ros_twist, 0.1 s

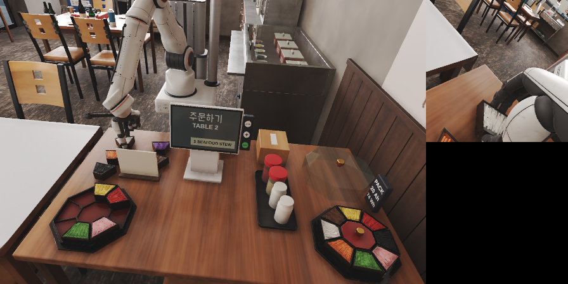R 406 -190 37, 0 0 -100, -95 -32 0, 51, tips 21 30 177, 34 101 178, 9 102 178, -14 58 84, -30 58 76. Base. Camera 1275 241 719, -80 -4 -60, -8 100 5

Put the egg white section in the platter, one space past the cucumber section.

twist: {linear: {x: 0.001, y: 0.000, z: 0.040}, angular: {x: 0.00, y: 0.00, z: 0.00}}
gripper: {position: 0.036}
thumb: {thumb_x: 0.000, thumb_y: 0.000, thumb_z: 0.000}
index: {index_x: 0.000, index_y: 0.000, index_z: 0.000}
middle: {middle_x: 0.000, middle_y: 0.000, middle_z: 0.000}
ring: {ring_x: 0.004, ring_y: 0.006, ring_z: -0.023}
little: {little_x: -0.005, little_y: 0.008, little_z: -0.018}
cmd_vel: {linear: {x: 0.000, y: 0.000}, angular: {z: 0.00}}
